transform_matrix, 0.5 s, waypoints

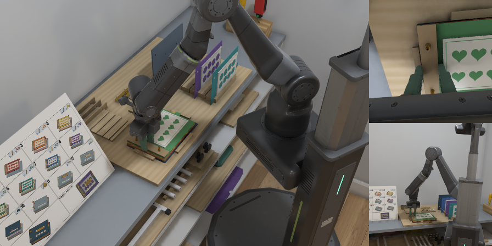R 220 440 851, 0 0 -100, 50 -87 0, 27. Base. Camera -764 841 1961, 63 -35 -69, -49 -87 -1
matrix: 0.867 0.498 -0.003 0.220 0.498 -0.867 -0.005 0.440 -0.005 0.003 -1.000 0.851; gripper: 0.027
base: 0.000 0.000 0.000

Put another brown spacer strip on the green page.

matrix: 0.871 0.491 0.002 0.221 0.491 -0.871 -0.003 0.440 0.001 0.004 -1.000 0.851; gripper: 0.042
